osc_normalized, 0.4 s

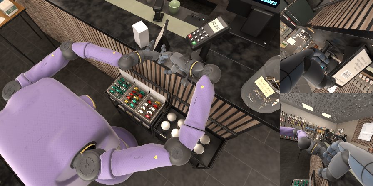R 533 -244 1286, -23 57 -79, 45 78 43, 34, tips 17 15 105, 26 65 106, 7 65 106. L 648 -128 1233, 97 25 -1, -23 91 35, 43, tips 16 -11 106, 26 -70 107, 7 -70 107. Camera 189 -451 1889, 27 32 -91, 61 -79 -10

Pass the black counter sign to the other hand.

[0.002, 0.000, 0.000, 0.000, 0.000, 0.000, 0.17, 0.000, 0.000, 0.000, 0.000, 0.000, 0.000, 0.000, 0.000, 0.000, 0.294, 0.040, 0.013, 0.002, 0.002, 0.037, 0.26, 0.001, -0.019, 0.000, 0.000, 0.037, 0.001, 0.000, 0.037, 0.001]
